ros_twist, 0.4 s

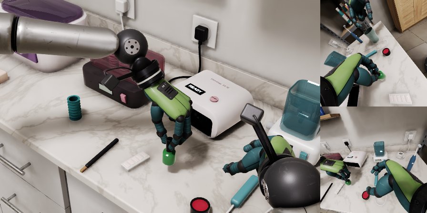R 549 -109 186, 11 70 -71, 99 -14 1, 45, tips 15 17 125, 24 77 125, 7 77 125, -10 40 66, -21 39 60. L 591 84 95, -1 -3 -100, -18 98 -3, 5, tips 15 -36 124, 25 -57 126, 6 -55 125, -10 -43 56, -22 -42 51. Camera 21 -349 709, 63 51 -59, 64 -77 2

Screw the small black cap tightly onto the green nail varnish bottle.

right_twist: {linear: {x: 0.000, y: 0.000, z: 0.000}, angular: {x: 0.00, y: 0.00, z: 0.00}}
right_gripper: {position: 0.045}
right_thumb: {thumb_x: 0.000, thumb_y: 0.000, thumb_z: 0.000}
right_index: {index_x: 0.000, index_y: 0.000, index_z: 0.000}
right_middle: {middle_x: 0.000, middle_y: 0.000, middle_z: 0.000}
right_ring: {ring_x: 0.000, ring_y: 0.000, ring_z: 0.000}
right_little: {little_x: 0.000, little_y: 0.000, little_z: 0.000}
left_twist: {linear: {x: -0.005, y: 0.000, z: -0.066}, angular: {x: 0.00, y: 0.01, z: -0.36}}
left_gripper: {position: 0.000}
left_thumb: {thumb_x: 0.000, thumb_y: 0.000, thumb_z: 0.000}
left_index: {index_x: 0.000, index_y: 0.000, index_z: 0.000}
left_middle: {middle_x: 0.000, middle_y: 0.000, middle_z: 0.000}
left_ring: {ring_x: 0.000, ring_y: 0.000, ring_z: 0.000}
left_little: {little_x: 0.000, little_y: 0.000, little_z: 0.000}
